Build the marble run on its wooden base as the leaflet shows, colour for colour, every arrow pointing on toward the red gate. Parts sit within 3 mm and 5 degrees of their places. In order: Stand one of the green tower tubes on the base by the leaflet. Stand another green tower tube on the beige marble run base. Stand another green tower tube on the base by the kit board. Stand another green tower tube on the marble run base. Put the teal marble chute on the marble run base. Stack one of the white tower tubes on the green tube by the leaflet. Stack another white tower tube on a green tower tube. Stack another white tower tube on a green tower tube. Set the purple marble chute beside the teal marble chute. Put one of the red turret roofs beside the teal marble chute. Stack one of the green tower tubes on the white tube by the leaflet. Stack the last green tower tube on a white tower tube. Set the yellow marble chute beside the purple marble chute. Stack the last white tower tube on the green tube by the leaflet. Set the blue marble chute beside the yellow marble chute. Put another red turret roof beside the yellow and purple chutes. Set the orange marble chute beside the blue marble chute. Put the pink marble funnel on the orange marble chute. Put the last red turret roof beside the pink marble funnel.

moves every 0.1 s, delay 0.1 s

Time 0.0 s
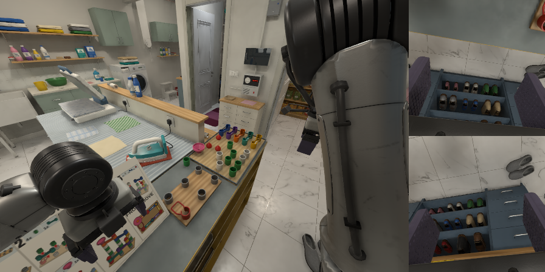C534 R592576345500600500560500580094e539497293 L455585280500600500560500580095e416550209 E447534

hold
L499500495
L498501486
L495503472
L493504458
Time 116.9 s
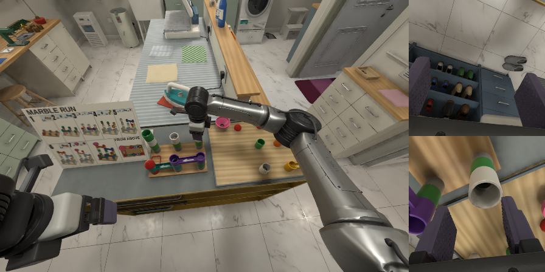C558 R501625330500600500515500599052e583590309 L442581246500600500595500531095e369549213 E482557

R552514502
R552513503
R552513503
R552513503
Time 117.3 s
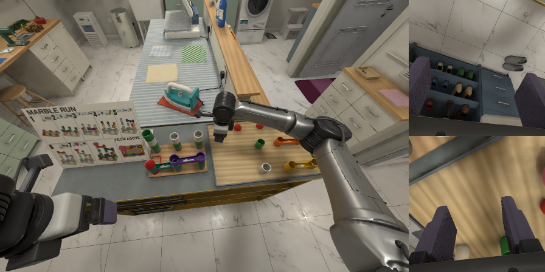C558 R524631331500600500515500599052e603591303 L442581246500600500595500531095e369549213 E482557

R552513502
R552512502e541494477
R552512503e538490477
R552513503
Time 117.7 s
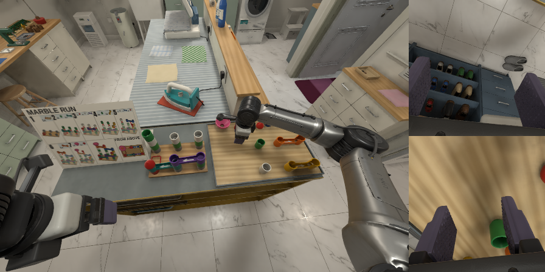C558 R547637332500600500515500599052e621589293 L442581246500600500595500531095e369549213 E482557

R551513502
R546511502
R540510502
R528507502
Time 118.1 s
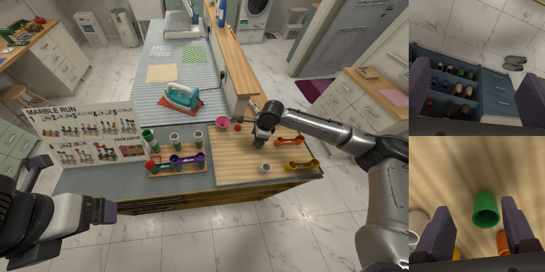C558 R568642333500600500515500599052e634587283 L442581246500600500595500531095e369549213 E482557

R516504501
R507501500
hold
R500500500
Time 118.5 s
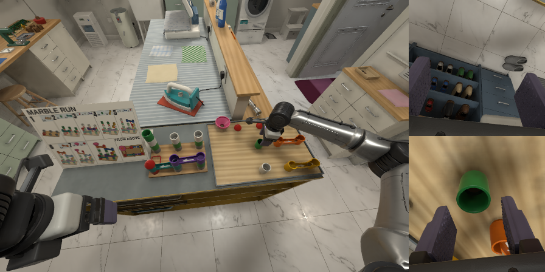C558 R575643333500600500515500599052e636586281 L442581246500600500595500532095e369549213 E482557

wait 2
R497507500
R495515499
R495523499
R497525499500501500480
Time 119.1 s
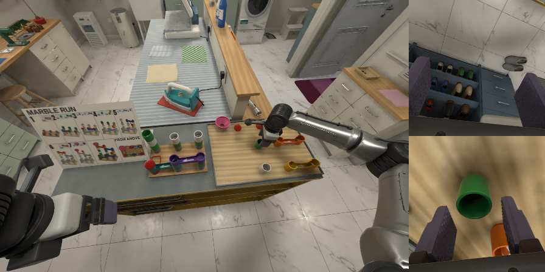C558 R573648333500600500515500599052e635588282 L442581246500600500595500531095e369549213 E482557

R499521499
R500514500500500500500
R500507501
R500502500
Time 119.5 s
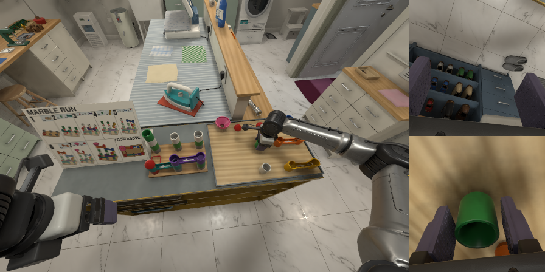C558 R573656333500600500516500599042e633591282 L442581246500600500595500531095e369549213 E482557

hold
R500500500500500500490
R500500500500500500490
R500500500500500500490
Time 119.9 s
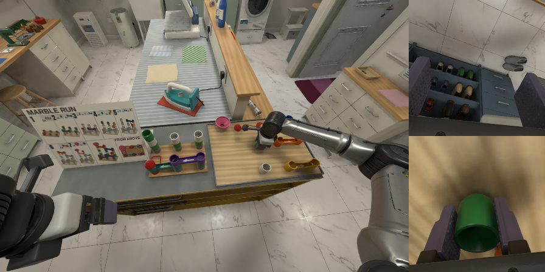C558 R573656333500600500515500599038e633591282 L442581246500600500595500531095e369549213 E482557

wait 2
R499492500
R497482500
R490471500
R480464500
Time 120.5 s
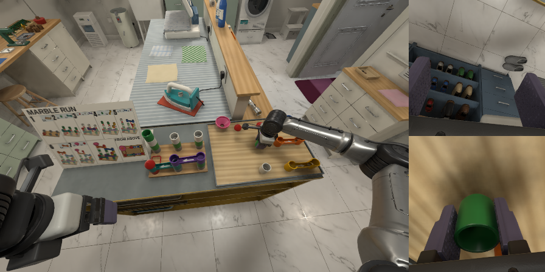C558 R572651333500600500516500599038e633589282 L442581246500600500595500531095e369549213 E482557

R468465499
R459470499e478496522
R453476499
R449481499
